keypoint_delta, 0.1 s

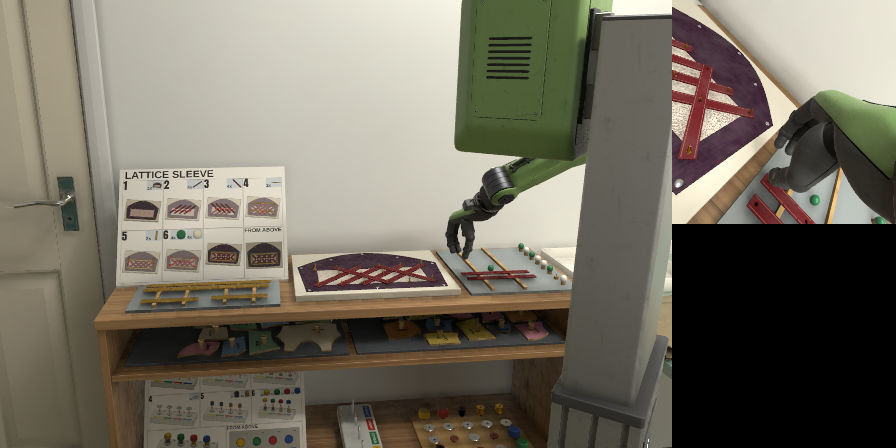R 308 468 1409, -1 100 7, -40 -7 92, 24, tips 15 27 125, 23 66 125, 6 66 125, -10 41 66. Base. Camera 548, 0 27 96, 100 0 0

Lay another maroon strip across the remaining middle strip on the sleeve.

R507508489497500496508503491t500501499i501500501m500500500r500500500 B500500500
